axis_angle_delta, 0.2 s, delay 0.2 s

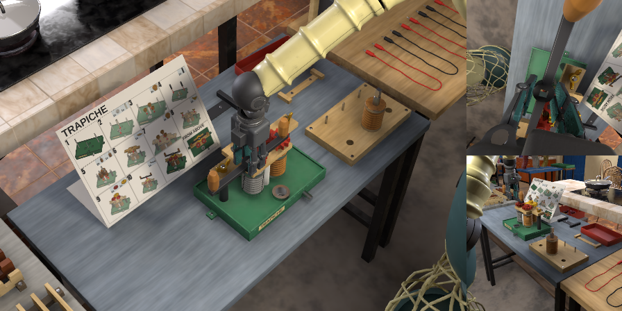R 640 278 205, 0 0 -100, 99 -14 0, 38. Base. Camera 43 1128 1407, 40 -52 -75, -80 -61 0

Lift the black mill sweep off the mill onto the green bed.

position: -4.2 5.6 -6.4; rotation: 0.77 -0.56 0.29 0.3; gripper: 0.0
base: 0.0 0.0 0.0
